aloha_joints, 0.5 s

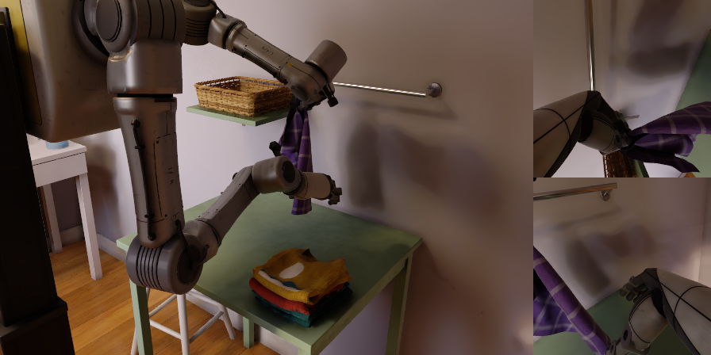R joints -8 7 -16 110 -17 -44 89, 577 -219 187, 57 52 -64, 67 -74 1, 85, tips 10 0 134, 25 101 135, 6 101 135, -11 102 131. L joints 95 -7 -99 60 55 -104 67, 667 -120 392, 4 77 -64, -100 5 0, 0, tips 18 -46 135, 26 -57 137, 5 -54 136, -11 -51 131. Torso joints 906. Base. Camera -352 -831 662, 72 59 -36, 64 -77 0
[1.655, -0.116, -1.729, 1.046, 0.962, -1.811, 1.165, 0.00, 0.018, -0.046, 0.135, 0.026, -0.057, 0.137, 0.005, -0.054, 0.136, -0.011, -0.051, 0.131, -0.137, 0.121, -0.283, 1.915, -0.305, -0.771, 1.545, 0.81, 0.010, 0.000, 0.134, 0.025, 0.101, 0.135, 0.006, 0.101, 0.135, -0.011, 0.102, 0.131, 0.906, 0.000, 0.000, 0.000]

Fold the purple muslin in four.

[1.655, -0.146, -1.733, 0.972, 0.975, -1.804, 1.143, 0.00, 0.021, -0.077, 0.120, 0.020, -0.036, 0.127, 0.006, -0.042, 0.130, -0.011, -0.051, 0.131, -0.162, 0.005, -0.300, 1.835, -0.558, -0.726, 1.734, 0.81, 0.010, 0.000, 0.134, 0.025, 0.100, 0.135, 0.006, 0.101, 0.135, -0.011, 0.102, 0.131, 0.906, 0.000, 0.000, 0.000]
